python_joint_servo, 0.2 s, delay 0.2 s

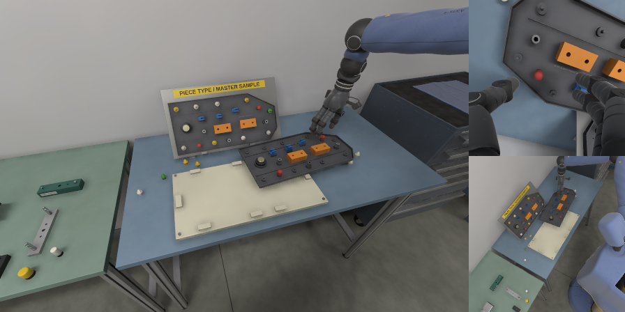R joints 116 45 -125 88 -72 21 7, 840 -411 88, -1 7 -100, -56 83 6, 89, tips 0 -57 177, 15 55 178, -15 55 178. Torso joints 641. Head -2 43. Camera 140 -9 596, 73 -2 -68, -3 -100 0
arm.servo_j([2.022, 0.789, -2.184, 1.538, -1.258, 0.373, 0.114])
arm.gripper.move(0.089)
arm.move_thumb(0.000, -0.057, 0.177)
arm.move_index(0.015, 0.055, 0.178)
arm.move_middle(-0.015, 0.055, 0.178)
torso.move(0.641)
head.move(-0.026, 0.750)

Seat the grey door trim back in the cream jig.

arm.servo_j([2.055, 0.769, -2.203, 1.654, -1.224, 0.359, -0.065])
arm.gripper.move(0.090)
torso.move(0.640)
